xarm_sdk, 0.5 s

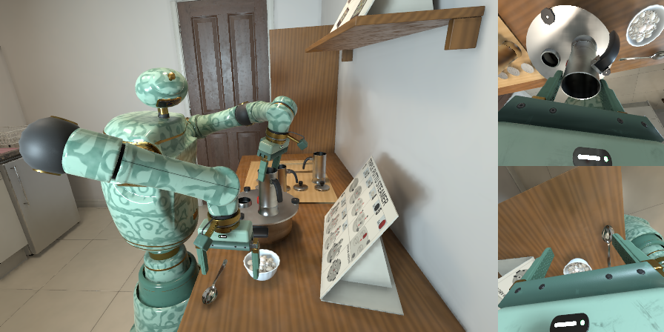R 364 -421 961, 0 0 -100, -99 10 0, 110. L 450 -91 1068, -23 13 -97, -51 -86 1, 66. Base. Camera 474 -916 1388, -10 94 -33, 99 8 -6
right.set_servo_cartesian([363.7, -420.8, 961.4, -179.9, 0.3, -96.0])
right.set_gripper_position(850)
left.set_servo_cartesian([449.5, -91.0, 1067.9, 179.5, 15.1, -30.9])
left.set_gripper_position(513)
base.move(0.0, 0.0, 0.0)

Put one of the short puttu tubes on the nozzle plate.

right.set_servo_cartesian([363.7, -420.9, 961.3, -179.9, 0.3, -96.0])
left.set_servo_cartesian([449.9, -90.4, 1067.4, 179.4, 15.1, -30.9])
left.set_gripper_position(614)
base.move(0.1, -0.1, 0.0)
